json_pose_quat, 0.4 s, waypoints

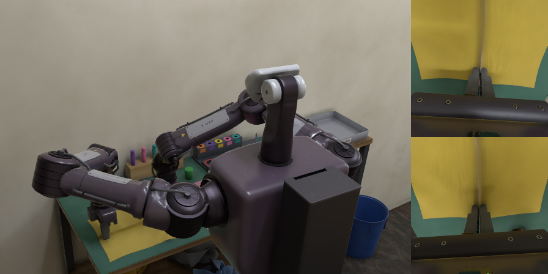R 477 90 14, 0 0 -100, 100 4 0, 3. L 471 300 14, 0 0 -100, -100 -3 0, 2. Base. Camera -713 619 1038, 76 -43 -49, -47 -88 4
{"right": {"position": [0.477, 0.090, 0.014], "rotation": [0.001, -0.693, -0.721, 0.000], "gripper": 0.003}, "left": {"position": [0.471, 0.300, 0.014], "rotation": [0.002, 0.719, -0.695, 0.002], "gripper": 0.002}, "base": [0.000, 0.000, 0.000]}

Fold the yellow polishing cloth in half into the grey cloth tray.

{"right": {"position": [0.478, 0.090, 0.039], "rotation": [0.000, -0.695, -0.719, 0.001], "gripper": 0.000}, "left": {"position": [0.470, 0.301, 0.037], "rotation": [0.002, 0.720, -0.694, 0.002], "gripper": 0.000}}
